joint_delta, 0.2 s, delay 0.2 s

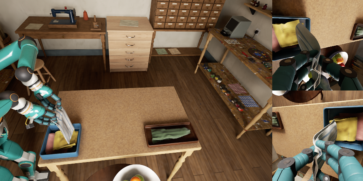R joints 124 54 -93 111 -87 64 83, 477 -35 295, 44 16 -88, -89 0 -45, 0, tips 0 -6 146, 12 4 147, -12 5 147. L joints 112 57 -78 112 -93 74 82, 481 51 298, 45 -17 -88, 89 2 46, 0, tips 0 6 146, 12 -6 147, -12 -4 148. Torso joints 484. Base. Camera 791 -560 1000, 13 71 -69, 99 -12 7

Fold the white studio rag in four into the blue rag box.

R488496486514474483521500t500523487i500482490m500482491 L483498490515476488517500t500476486i500519490m500521489
